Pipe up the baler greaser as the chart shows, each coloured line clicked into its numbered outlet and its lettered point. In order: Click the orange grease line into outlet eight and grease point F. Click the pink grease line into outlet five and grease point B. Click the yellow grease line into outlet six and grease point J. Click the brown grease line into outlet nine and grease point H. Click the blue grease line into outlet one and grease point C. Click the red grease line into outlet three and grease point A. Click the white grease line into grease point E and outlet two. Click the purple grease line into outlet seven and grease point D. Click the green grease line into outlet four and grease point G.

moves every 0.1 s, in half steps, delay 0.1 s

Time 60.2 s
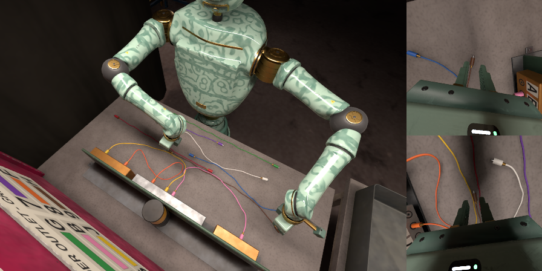C558 R463695354477597512547500588025e422616388 L582692265514597478416499445024e613610331

R500526500494504490500 L502528503
R498540501490504483500 L502548503501498497500
R497546499486504478500 L501560502
R499544498491504485500 L501556502500498500500
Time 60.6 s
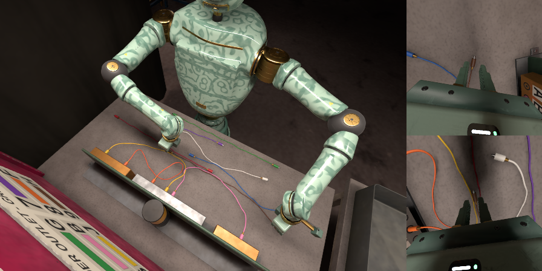C558 R463700354484598509549500587020e419620391 L582698265515597479417500444024e611612330

R500536500496502493500 L501542502
R503526501 L501528502
R501520502 L501520502
R500510500
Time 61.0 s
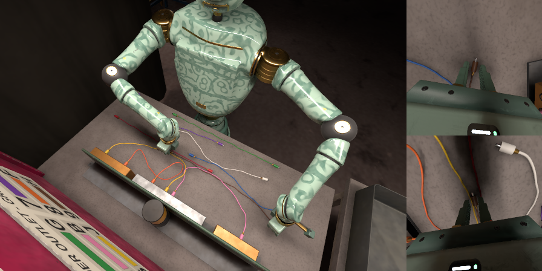C558 R463708354491599505550500586020e416627394 L582708265515597479418500443024e608616328

hold
L500500500
R499500503500500500481 L500500500500500500476
hold
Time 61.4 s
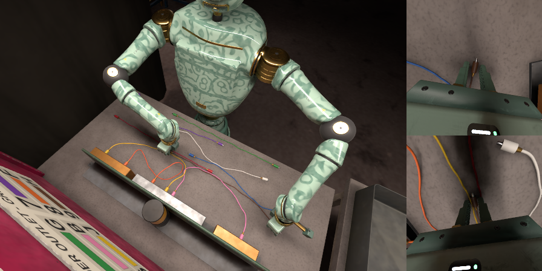C558 R463710354491600505550500586020e417628394 L582709265515597479417500443024e607616328

R500500500
R500500500
hold
hold
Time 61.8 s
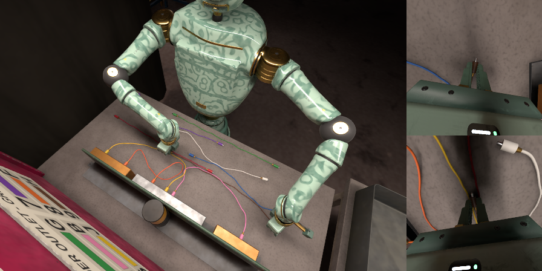C558 R463710354491600505550500586012e417628394 L582709265515597479417500444011e607616328

R500488500 L501486502
R498476501 L501468502
R498460501500494500500 L495442503500504500500
R497450502500488500500 L485424507500510500500
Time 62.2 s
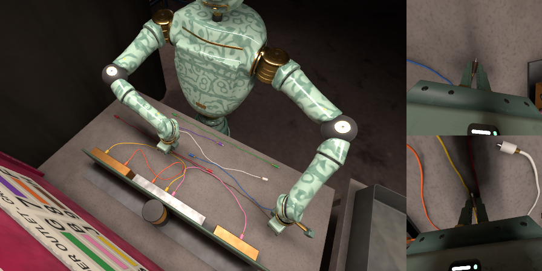C558 R463707353491600505550500586012e416626394 L582706265515597479417500443011e609615328

R491448501500480500500 L463420516500516500500
R484452500501472502500 L439426526500522500500
R477456500501466502500 L414450536500524500500
R469462500500466500500 L401474542502524499500e475484482
